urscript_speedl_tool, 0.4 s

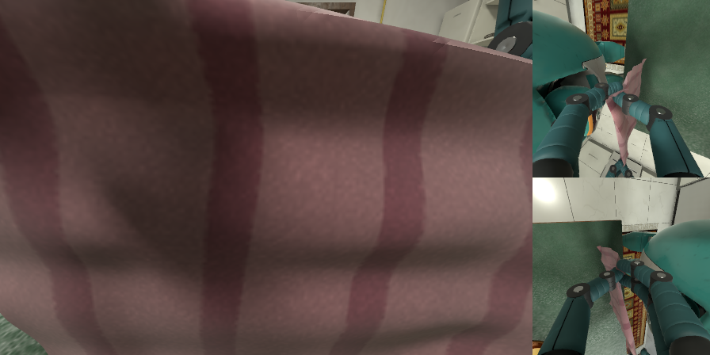R 137 -9 64, 0 91 -41, 1 -41 -91, 0, tips 0 -5 145, 12 2 146, -12 3 147. L -73 -25 57, 1 91 -42, -1 42 91, 0, tips 0 -3 141, 12 -6 146, -12 -30 147. Base. Head 0 22. Camera 182, 0 38 93, 100 0 0

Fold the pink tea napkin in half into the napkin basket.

speedl(in_tool([-0.001, -0.057, 0.021, 0.10, 0.01, 0.00]), a=5) # right
rq_move(255) # right
set_thumb([0.000, 0.000, 0.000]) # right
set_index([0.000, 0.000, 0.000]) # right
set_middle([0.000, 0.000, 0.000]) # right
speedl(in_tool([0.001, 0.058, 0.021, -0.11, 0.00, 0.01]), a=5) # left
rq_move(255) # left
set_thumb([0.000, 0.000, 0.000]) # left
set_index([0.000, 0.000, 0.000]) # left
set_middle([0.000, 0.000, 0.000]) # left
set_base([0.000, 0.000, 0.000])
set_head([0.00, 0.00])
